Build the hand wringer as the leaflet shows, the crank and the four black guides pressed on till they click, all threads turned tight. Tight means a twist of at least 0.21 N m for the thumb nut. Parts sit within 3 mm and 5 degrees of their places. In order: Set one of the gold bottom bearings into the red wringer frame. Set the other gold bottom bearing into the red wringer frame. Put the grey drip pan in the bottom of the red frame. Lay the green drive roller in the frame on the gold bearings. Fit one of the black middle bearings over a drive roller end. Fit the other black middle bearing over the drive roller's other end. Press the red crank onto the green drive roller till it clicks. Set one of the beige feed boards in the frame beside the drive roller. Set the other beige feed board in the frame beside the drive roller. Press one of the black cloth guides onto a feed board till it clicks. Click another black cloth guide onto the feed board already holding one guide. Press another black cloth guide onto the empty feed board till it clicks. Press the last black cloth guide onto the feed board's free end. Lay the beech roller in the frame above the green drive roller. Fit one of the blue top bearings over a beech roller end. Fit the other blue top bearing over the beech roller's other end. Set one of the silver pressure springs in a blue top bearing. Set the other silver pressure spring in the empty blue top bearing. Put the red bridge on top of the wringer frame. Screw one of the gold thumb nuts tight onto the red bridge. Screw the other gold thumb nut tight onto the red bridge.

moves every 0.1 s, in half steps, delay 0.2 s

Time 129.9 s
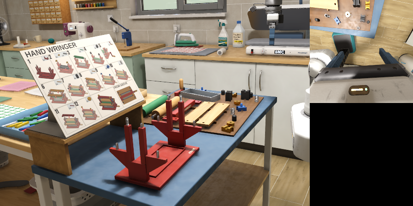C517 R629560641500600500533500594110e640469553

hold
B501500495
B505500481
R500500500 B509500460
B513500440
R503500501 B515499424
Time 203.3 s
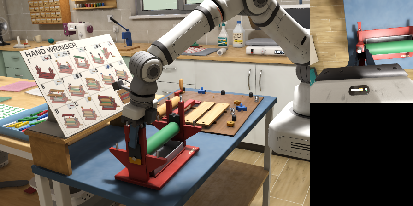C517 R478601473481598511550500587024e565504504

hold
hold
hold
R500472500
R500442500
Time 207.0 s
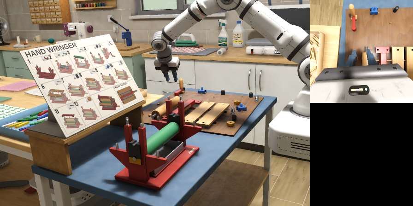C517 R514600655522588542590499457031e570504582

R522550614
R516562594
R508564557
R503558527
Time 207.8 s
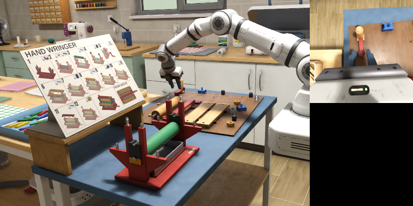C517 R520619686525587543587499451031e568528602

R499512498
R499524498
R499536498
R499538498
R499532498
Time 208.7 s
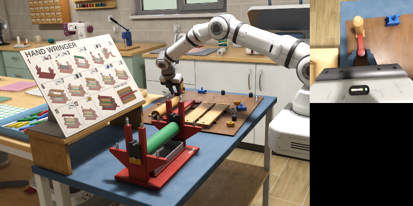C517 R519628685525587543587499451031e566534604

R500498500500500500469
hold
hold
hold
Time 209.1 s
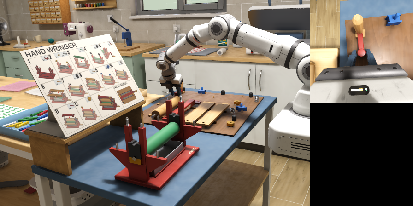C517 R519628685525587544587500451031e566534603

hold
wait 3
R500476500
R498448494
R501418476498500501500
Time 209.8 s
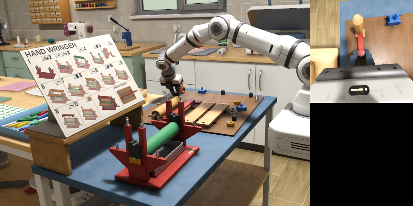C517 R519628685525586544587500451023e566534603

R502410448493498500500
R501418413481498500500
R500438383469496501500
R501460363454494503500
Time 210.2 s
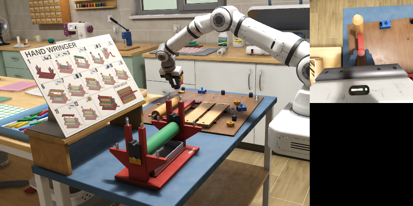C517 R519615681524587542588499452023e568523599

R502474353444492506500
R501484349434492509500
R499488345429492513500
R496490345427494517500
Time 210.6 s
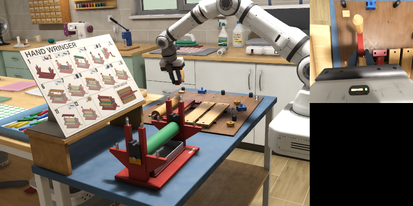C517 R520605655521596517589488457023e573508591

R496488345426498522500
R496486347427502527500
R495482350432506530500
R492482352440512532500
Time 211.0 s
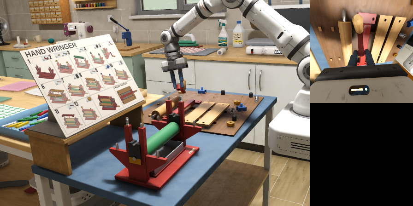C517 R520603623510595470593480469023e577502588

R490482353448516534500
R492484357459520532500
R493486358466524529500
R493488361473524525500
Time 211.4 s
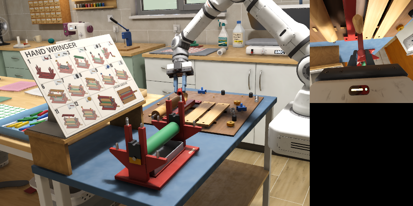C517 R518599593488574433594487469023e581496585

R494490363480522520500
R495498365488520515500
R497508368492516510500
R498536387
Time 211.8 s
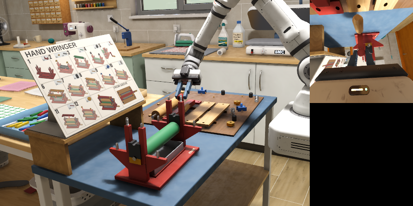C517 R517597565465556425590497456023e584489576

R496560414497504502500
R496568450
R499558479
R501534497
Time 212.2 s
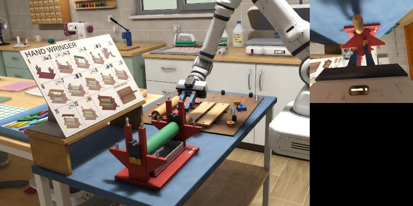C517 R517603542457551426586499450023e579489567

hold
R500500500
hold
hold
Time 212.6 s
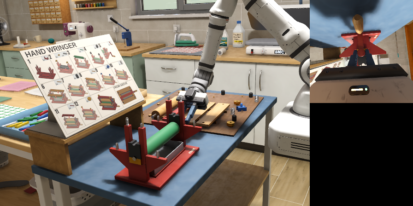C517 R517611539457551426586499449023e574494568

hold
R501500497
R498500494503498501500
R497500492
R496498493
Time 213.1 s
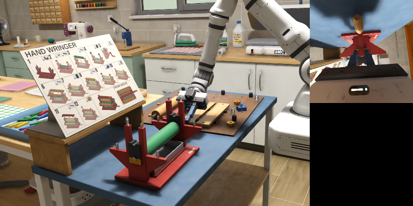C517 R517611539457551426586499449023e574493568

R496500493
R495500492
R496500493
hold
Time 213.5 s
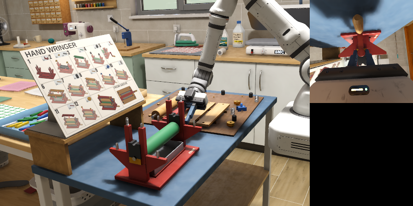C517 R516611537457552426587500450023e573493567

hold
hold
R497500495
R495500492
R494500487
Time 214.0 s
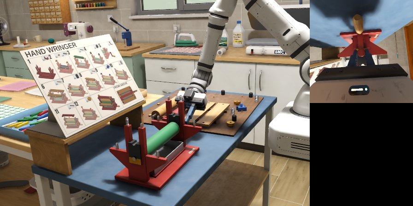C517 R516611537457552426587500450023e573493566

R494500487
R494500487
R492500488
hold
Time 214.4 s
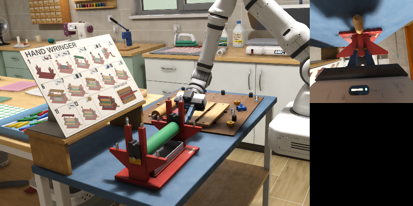C517 R514611534457552426587500450023e572493565

hold
R497502495498500501500
R499502498
R502502503
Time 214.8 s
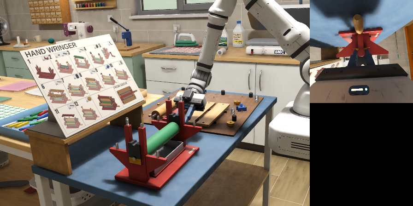C517 R514611534457552426586500450023e572493564

R505502508
R507502510
hold
hold
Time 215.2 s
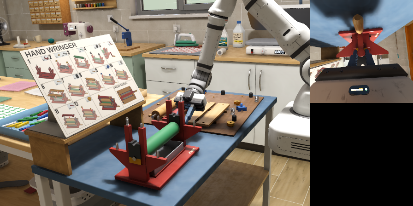C517 R514611534457551426586500450023e572493565

R500502500
R498502497502500499510
hold
hold
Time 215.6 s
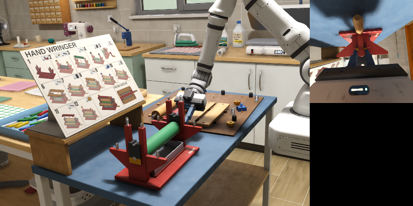C517 R515611535457551426586500450023e572494565

hold
hold
R500498500
hold
hold
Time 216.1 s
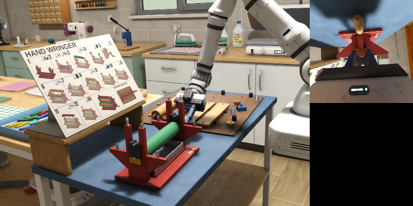C517 R514611534457552426586500450033e572494565

hold
R505476508
R512452518501498502527
R522434541508492505500
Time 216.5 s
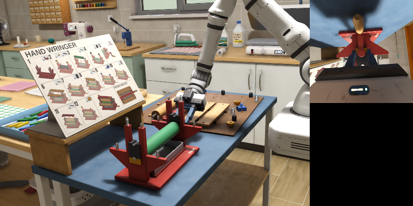C517 R514611534457552426586500450033e572493565

R529436562514484510500
R534458581527466523500
R535482587542448535500
R529500581549436542500
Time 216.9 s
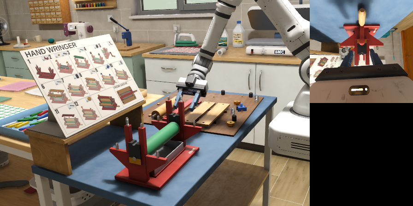C517 R519598544460555426590508457056e583486565

R525506572549432542500
R523510564546430541500
R521510558546428541500
R521510553545426540500
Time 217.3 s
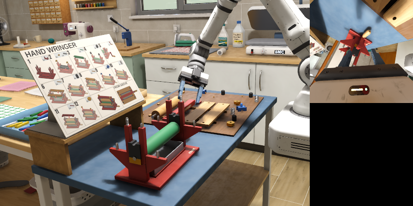C517 R525598560474568432591541507060e588484569

R520510552543426536500
R520510552539424534500
R521510553538422532500
R522510552539420530500
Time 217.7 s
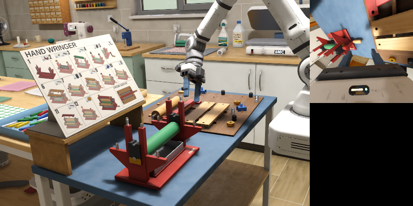C517 R529600572486582444558553562060e590483569

R522510552537418528500
R522510552537416524500
R523512557536416522500
R523512561534416519500
